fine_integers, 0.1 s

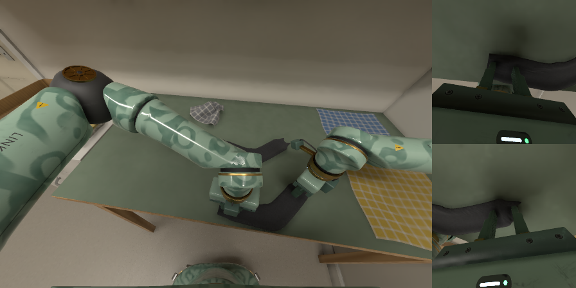R 375 -261 814, 0 1 -100, 63 -77 -1, 31. L 322 -43 814, -1 0 -100, -25 -97 0, 33. Base. Head 0 50. Camera 193 0 1253, 64 0 -77, 0 -100 0
37478,-26143,81397,-29518,-10551,15,3122,32238,-4307,81447,31155,-3880,-168,3333,0,0,0,3,8743

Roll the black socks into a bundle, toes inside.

37419,-26053,81150,-29534,-10542,34,2422,32179,-4418,81205,31156,-3880,-176,2333,-6,-10,0,6,8741
